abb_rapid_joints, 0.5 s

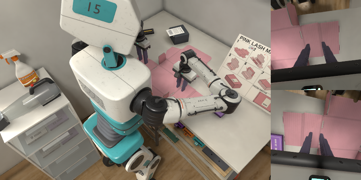R joints 76 33 -86 106 79 -85 75, 422 -90 62, 0 9 -100, 4 100 8, 26. L joints 70 55 -78 107 82 -85 49, 436 235 63, -1 -10 -100, 4 99 -10, 44. Torso joints 367. Base. Camera -260 -551 1081, 37 50 -78, 72 -69 -9
T_ROB_R: MoveAbsJ [76.0,32.8,-86.2,105.7,79.3,-84.8,74.9], vmax, fine, tool0;
T_ROB_R: g_MoveTo 26.4;
T_ROB_L: MoveAbsJ [70.3,54.6,-78.1,107.2,81.8,-85.3,48.7], vmax, fine, tool0;
T_ROB_L: g_MoveTo 43.6;
Set_torso [366.5];
Set_base [0.0,0.0,0.0];

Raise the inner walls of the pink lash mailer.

T_ROB_R: MoveAbsJ [79.1,26.1,-91.4,101.7,77.2,-96.0,78.6], vmax, fine, tool0;
T_ROB_R: g_MoveTo 11.5;
T_ROB_L: MoveAbsJ [73.0,49.4,-83.2,107.4,72.0,-95.3,55.0], vmax, fine, tool0;
T_ROB_L: g_MoveTo 11.7;
